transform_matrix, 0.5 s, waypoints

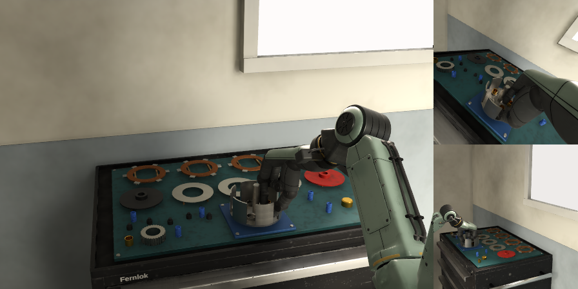R 518 -15 44, 11 23 -97, 98 10 14, 6, tips 20 38 148, 21 73 148, 8 53 81, -13 49 72. Base. Camera -142 362 476, 87 -34 -37, -37 -93 0
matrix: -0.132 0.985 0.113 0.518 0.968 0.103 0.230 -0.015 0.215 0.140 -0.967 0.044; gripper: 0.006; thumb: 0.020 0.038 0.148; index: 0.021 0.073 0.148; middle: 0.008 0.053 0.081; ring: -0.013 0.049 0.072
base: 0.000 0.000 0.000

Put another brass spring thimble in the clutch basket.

matrix: -0.255 0.960 0.120 0.510 0.961 0.238 0.139 -0.054 0.105 0.151 -0.983 0.116; gripper: 0.000; thumb: 0.020 0.040 0.148; index: 0.022 0.074 0.149; ring: -0.013 0.049 0.076
